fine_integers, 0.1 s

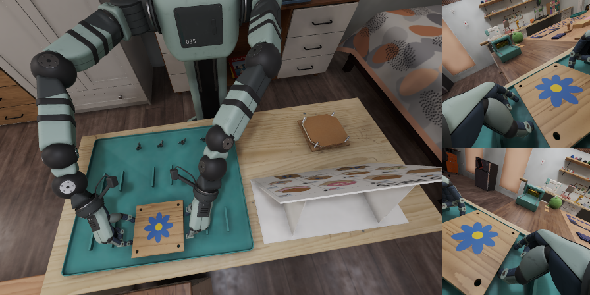R 676 -261 24, -1 47 -88, 100 1 0, 30, tips 13 10 105, 12 69 106, 5 37 62, -9 34 55. L 675 -97 24, 1 -47 -88, -100 -2 0, 29, tips 12 -10 104, 13 -69 105, 5 -36 62, -9 -34 55. Base. Camera 795 10 619, -52 2 -85, 11 99 -4
67606,-26098,2369,-19393,-19558,-4770,3005,1307,1016,10467,1241,6877,10554,530,3683,6195,-885,3370,5521,67522,-9707,2437,19726,-19279,4876,2945,1238,-1041,10397,1272,-6875,10519,531,-3616,6197,-867,-3390,5506,0,0,0

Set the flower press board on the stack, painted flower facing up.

67651,-25533,2342,-19396,-19554,-4772,2962,1354,1036,10503,1237,6872,10556,531,3683,6179,-885,3370,5531,67501,-10284,2401,19735,-19278,4864,2933,1255,-1046,10401,1249,-6927,10520,532,-3617,6208,-867,-3388,5467,-2,0,2
